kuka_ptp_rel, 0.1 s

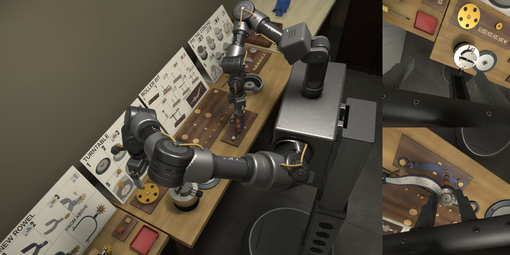R joints 102 35 -124 134 -63 -11 150, 374 -250 1024, 0 0 -100, -56 83 0, 35. L joints 128 33 -128 95 -72 30 147, 549 315 1230, 0 0 -100, 0 -100 0, 110. Torso joints 879. Base. Camera 34 868 2261, 32 -58 -75, -93 -36 -12

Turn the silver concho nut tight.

R: PTP_REL {A1 -0.30, A2 0.19, A3 0.49, A4 -0.03, A5 -0.43, A6 0.03, A7 -12.05}
R: GRIP(44.6)
